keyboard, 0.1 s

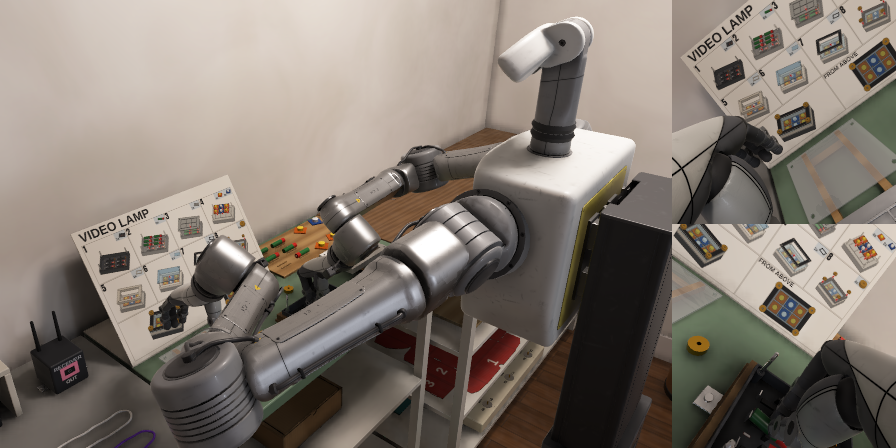R -43 789 1148, 0 100 0, -76 0 65, 0, tips 18 46 134, 19 56 136, 7 48 71, -11 45 63. L -254 707 931, 0 100 0, 78 0 -63, 104, tips 8 17 129, 25 -119 131, 6 -119 132, -11 -120 128. Base. Camera 830, 0 45 89, 100 -1 0

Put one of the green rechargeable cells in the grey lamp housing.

R> middle 0 0 1 ring 0 -1 1
